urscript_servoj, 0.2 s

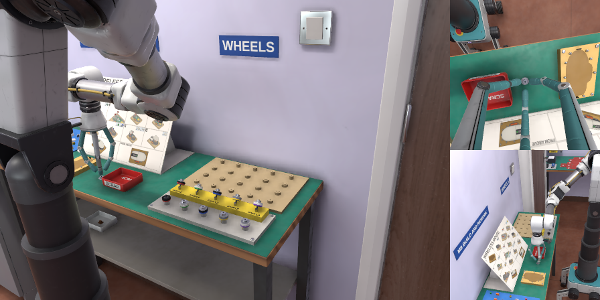R joints 49 -19 -93 76 49 -87 41, 338 338 35, 0 7 -100, 58 82 6, 20, tips 0 -16 200, 15 8 200, -14 9 200. Torso joints 486. Camera -268 -622 545, 73 55 -40, 58 -81 -5
servoj([0.8479, -0.3306, -1.6314, 1.3341, 0.8550, -1.5179, 0.7222])
rq_move(225)
set_thumb([0.000, -0.016, 0.200])
set_index([0.015, 0.008, 0.200])
set_middle([-0.014, 0.009, 0.200])
set_torso([0.486])

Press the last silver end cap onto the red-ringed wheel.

servoj([0.8307, -0.3348, -1.6481, 1.2996, 0.8429, -1.4870, 0.7101])
rq_move(226)
set_thumb([0.000, -0.017, 0.200])
set_index([0.014, 0.009, 0.200])
set_middle([-0.015, 0.008, 0.200])
